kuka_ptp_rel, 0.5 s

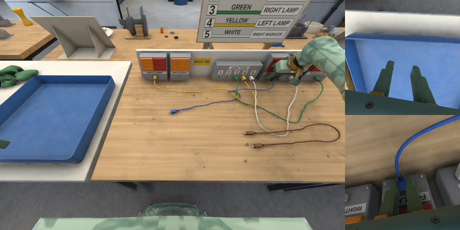R joints 88 46 -66 41 96 -73 14, 718 -513 44, 48 -2 -87, 2 100 -1, 13. L joints 121 111 -91 130 134 -119 48, 324 471 127, 15 -3 -99, 19 98 0, 30. Torso joints 223. Base. Head 0 53. Camera 191 0 428, 60 0 -80, 0 -100 0

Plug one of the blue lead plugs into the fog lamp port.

R: PTP_REL {A1 0.05, A2 -0.06, A3 -0.04, A4 -0.09, A5 -0.01, A6 -0.18, A7 0.08}
R: GRIP(29.7)
